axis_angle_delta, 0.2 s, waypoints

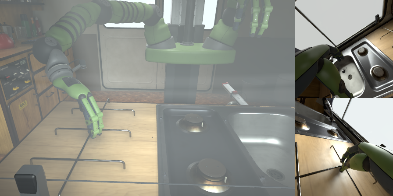R 854 -399 838, 17 17 -97, 68 69 24, 16, tips 18 52 144, 26 82 145, 7 84 146. L 729 29 1098, 0 0 -100, -100 0 0, 118, tips 15 27 141, 23 -110 144, 6 -110 144. Camera 1331 -226 1146, -91 -2 -40, -3 100 2

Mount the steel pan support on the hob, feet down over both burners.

right position: 0.0 0.0 1.2; gripper: 0.0; thumb: 0.1 0.5 -0.1; index: 0.0 -0.2 0.0; middle: 0.0 -0.2 0.0
left position: 0.0 0.0 0.0; rotation: -0.66 -0.75 -0.02 0.1
